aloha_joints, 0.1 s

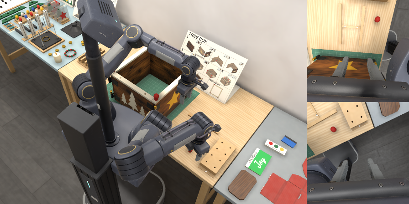R joints -3 -54 -38 139 -48 81 8, 83 -386 250, 1 1 -100, -46 -89 -1, 49. L joints -27 70 60 78 -61 87 -5, 330 -203 256, 0 1 -100, -99 13 0, 47. Torso joints 585. Base. Camera -523 -569 1313, 54 35 -77, 56 -83 1
[-0.465, 1.214, 1.039, 1.360, -1.056, 1.524, -0.080, 0.42, -0.056, -0.935, -0.664, 2.418, -0.839, 1.416, 0.137, 0.44, 0.585, 0.000, 0.000, 0.000]

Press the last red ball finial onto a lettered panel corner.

[-0.554, 1.316, 0.996, 1.345, -1.099, 1.444, -0.008, 0.42, 0.039, -1.088, -0.828, 2.427, -1.012, 1.433, -0.019, 0.44, 0.586, 0.000, 0.000, 0.001]
